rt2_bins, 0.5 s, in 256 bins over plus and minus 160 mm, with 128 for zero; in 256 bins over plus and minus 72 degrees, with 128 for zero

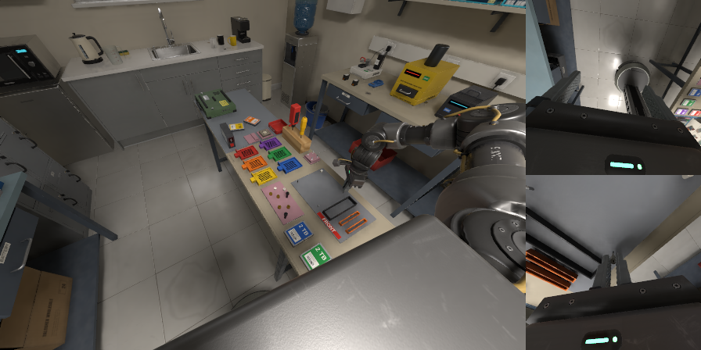R 408 -561 51, 0 1 -100, 86 -50 0, 11. L 477 416 438, 0 0 -100, 0 -100 0, 110. Base. Camera 121 -30 702, 59 -25 -77, -39 -92 0

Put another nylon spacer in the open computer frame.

0 127 128 123 127 128 128 237 128 128 128 128 128 128 0 128 128 128
